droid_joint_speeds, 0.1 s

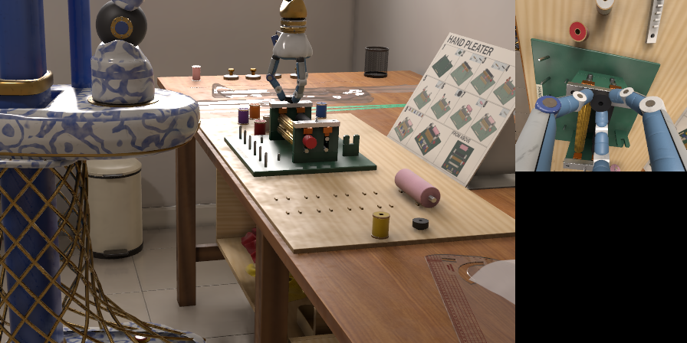R joints -8 20 3 119 -2 41 19, 444 75 928, 0 0 -100, 99 -11 0, 24, tips 0 -20 147, 18 10 147, -16 10 147. Torso joints 536. Base. Camera 326 -1908 1338, 2 96 -29, 100 -2 2

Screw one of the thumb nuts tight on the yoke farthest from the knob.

[-0.21, 0.01, -0.24, 0.00, 0.12, 0.00, 1.03, 0.95, 0.000, 0.027, -0.011, -0.027, -0.015, -0.015, 0.027, -0.019, -0.016, 0.000, 0.000, 0.000, 0.00]
